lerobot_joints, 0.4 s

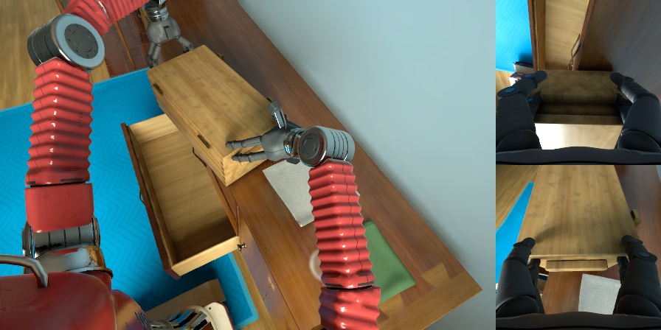R joints 103 -15 -72 55 109 -63 53, 515 342 949, -17 75 -64, 98 22 0, 126, tips 18 -74 146, 18 74 147, -18 74 147, -18 -74 147. L joints -18 126 -23 45 -19 87 -36, 418 749 903, 2 -17 -99, 98 22 -1, 95, tips 18 56 146, 18 -56 147, -18 -64 145, -18 65 145. Torso joints 245. Camera 315 -26 1489, 22 48 -85, 90 -43 0
{"right_j1.pos": 103.3, "right_j2.pos": -15.0, "right_j3.pos": -72.2, "right_j4.pos": 55.2, "right_j5.pos": 109.0, "right_j6.pos": -62.6, "right_j7.pos": 52.8, "right_grip.pos": 100, "right_thumb_x.pos": 18.4, "right_thumb_y.pos": -73.8, "right_thumb_z.pos": 146.4, "right_index_x.pos": 18.4, "right_index_y.pos": 73.6, "right_index_z.pos": 146.6, "right_middle_x.pos": -18.4, "right_middle_y.pos": 73.8, "right_middle_z.pos": 147.0, "right_ring_x.pos": -18.4, "right_ring_y.pos": -74.3, "right_ring_z.pos": 146.8, "left_j1.pos": -17.7, "left_j2.pos": 126.1, "left_j3.pos": -23.1, "left_j4.pos": 45.4, "left_j5.pos": -19.3, "left_j6.pos": 86.5, "left_j7.pos": -36.0, "left_grip.pos": 76, "left_thumb_x.pos": 18.5, "left_thumb_y.pos": 55.8, "left_thumb_z.pos": 146.5, "left_index_x.pos": 18.4, "left_index_y.pos": -55.6, "left_index_z.pos": 146.7, "left_middle_x.pos": -18.4, "left_middle_y.pos": -63.8, "left_middle_z.pos": 145.4, "left_ring_x.pos": -18.4, "left_ring_y.pos": 65.4, "left_ring_z.pos": 144.8, "t1.pos": 245.2}

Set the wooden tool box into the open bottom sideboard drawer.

{"right_j1.pos": 105.0, "right_j2.pos": -14.1, "right_j3.pos": -73.2, "right_j4.pos": 60.9, "right_j5.pos": 109.6, "right_j6.pos": -59.1, "right_j7.pos": 57.9, "right_grip.pos": 100, "right_thumb_x.pos": 18.4, "right_thumb_y.pos": -73.6, "right_thumb_z.pos": 146.3, "right_index_x.pos": 18.4, "right_index_y.pos": 73.7, "right_index_z.pos": 146.5, "right_middle_x.pos": -18.4, "right_middle_y.pos": 56.8, "right_middle_z.pos": 151.0, "right_ring_x.pos": -18.4, "right_ring_y.pos": -50.3, "right_ring_z.pos": 152.8, "left_j1.pos": -9.7, "left_j2.pos": 127.6, "left_j3.pos": -27.1, "left_j4.pos": 51.2, "left_j5.pos": -20.0, "left_j6.pos": 86.8, "left_j7.pos": -35.0, "left_grip.pos": 76, "left_thumb_x.pos": 18.5, "left_thumb_y.pos": 55.4, "left_thumb_z.pos": 146.8, "left_index_x.pos": 18.4, "left_index_y.pos": -55.6, "left_index_z.pos": 146.9, "left_middle_x.pos": -18.4, "left_middle_y.pos": -14.8, "left_middle_z.pos": 142.9, "left_ring_x.pos": -18.4, "left_ring_y.pos": 14.9, "left_ring_z.pos": 142.3, "t1.pos": 245.9}
